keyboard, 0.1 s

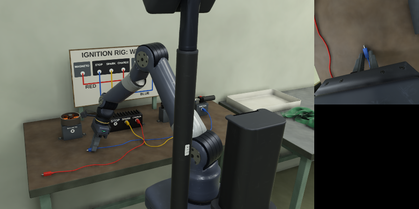R -273 671 1160, -32 94 -14, -41 -1 91, 17. Base. Camera 688, 1 37 93, 100 -2 0

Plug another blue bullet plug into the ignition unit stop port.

> x17
